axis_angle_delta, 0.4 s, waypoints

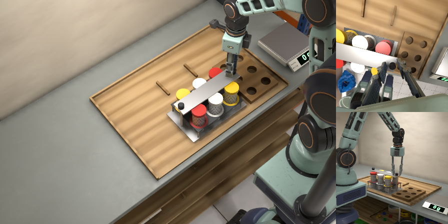R 440 -63 163, -1 0 -100, 49 -87 0, 36. Base. Camera -191 656 1286, 46 -32 -83, -62 -78 -5

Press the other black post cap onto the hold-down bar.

position: -0.7 0.0 3.7
base: 0.0 0.0 0.0
